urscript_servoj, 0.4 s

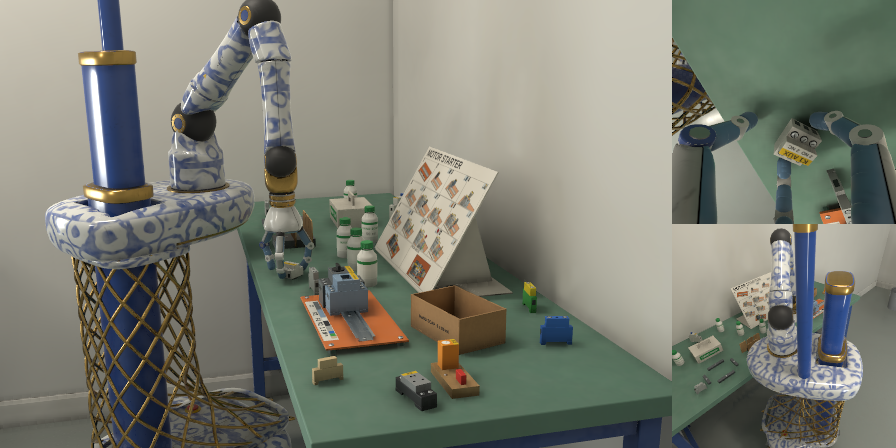R joints 80 38 -9 134 38 9 -42, 69 -315 23, 1 0 -100, 12 -99 0, 67, tips 0 -42 147, 36 20 146, -36 21 146. Torso joints 548. Base. Camera -998 -1524 516, 70 68 -24, 69 -72 -2
servoj([1.4044, 0.6703, -0.1537, 2.3469, 0.6696, 0.1642, -0.7391])
rq_move(135)
set_thumb([0.000, -0.042, 0.147])
set_index([0.036, 0.020, 0.146])
set_middle([-0.036, 0.021, 0.146])
set_torso([0.548])
set_base([0.000, 0.000, 0.0000])

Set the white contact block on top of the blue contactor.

rq_move(179)
set_thumb([0.000, -0.023, 0.147])
set_index([0.028, 0.016, 0.147])
set_middle([-0.028, 0.016, 0.147])
